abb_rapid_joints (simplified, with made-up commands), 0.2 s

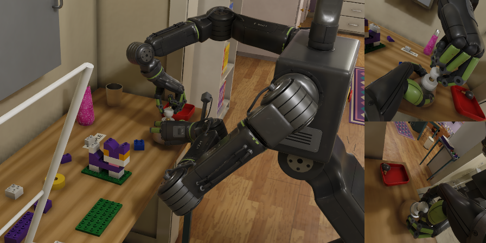R joints 95 7 -105 70 111 -112 -162, 448 -78 102, 0 2 -100, -72 -70 -1, 25, tips 15 26 124, 24 66 126, 6 67 126, -10 40 64, -21 39 57. L joints 40 21 -85 115 -24 -76 149, 440 -73 41, 47 -74 -48, -84 -54 0, 55, tips 16 -15 124, 24 -82 125, 7 -89 125, -10 -43 56, -22 -41 51. Torso joints 341. Base. Camera -83 1178 771, 32 -83 -46, -92 -39 7
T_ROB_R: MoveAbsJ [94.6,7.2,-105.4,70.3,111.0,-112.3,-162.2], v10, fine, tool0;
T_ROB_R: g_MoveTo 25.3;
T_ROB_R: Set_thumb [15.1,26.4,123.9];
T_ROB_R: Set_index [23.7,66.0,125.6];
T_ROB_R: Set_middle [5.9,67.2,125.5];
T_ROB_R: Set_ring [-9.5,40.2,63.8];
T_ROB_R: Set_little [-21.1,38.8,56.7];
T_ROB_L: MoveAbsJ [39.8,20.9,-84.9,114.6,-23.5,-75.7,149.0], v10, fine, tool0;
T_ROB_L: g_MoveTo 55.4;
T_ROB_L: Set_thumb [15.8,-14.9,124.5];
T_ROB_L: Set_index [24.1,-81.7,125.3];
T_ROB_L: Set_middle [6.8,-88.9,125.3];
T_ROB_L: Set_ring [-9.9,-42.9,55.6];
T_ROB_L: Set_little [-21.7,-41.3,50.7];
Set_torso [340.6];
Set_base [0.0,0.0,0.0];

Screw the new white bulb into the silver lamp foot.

T_ROB_R: MoveAbsJ [94.8,7.9,-106.0,67.2,116.8,-110.5,-153.9], v80, fine, tool0;
T_ROB_R: g_MoveTo 10.0;
T_ROB_R: Set_thumb [16.3,44.3,118.4];
T_ROB_R: Set_index [21.8,55.3,122.6];
T_ROB_R: Set_middle [5.4,55.4,121.4];
T_ROB_R: Set_ring [-9.5,40.2,60.8];
T_ROB_R: Set_little [-20.1,39.8,53.8];
T_ROB_L: MoveAbsJ [40.0,20.9,-84.8,114.8,-23.3,-75.9,148.8], v10, fine, tool0;
T_ROB_L: g_MoveTo 40.8;
T_ROB_L: Set_thumb [17.0,-50.9,114.4];
T_ROB_L: Set_index [22.1,-61.1,122.1];
T_ROB_L: Set_middle [5.5,-70.7,122.2];
T_ROB_L: Set_ring [-10.1,-42.7,55.6];
T_ROB_L: Set_little [-21.3,-41.3,50.8];
Set_torso [338.8];
Set_base [0.0,-0.1,0.0];
